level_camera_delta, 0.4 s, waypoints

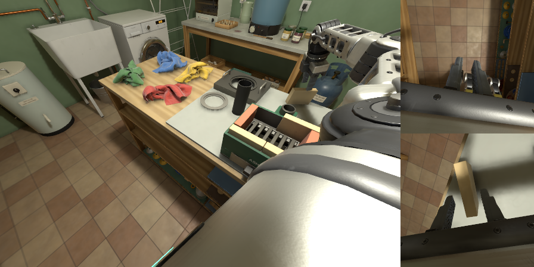R 479 351 587, 28 96 8, -5 9 -99, 46. L -415 185 60, -16 96 21, 78 0 62, 18. Base. Head -38 50. Camera 473, 0 76 64, 100 0 0

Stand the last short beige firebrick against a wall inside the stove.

R510534502500500500500 L500500500 B500500500
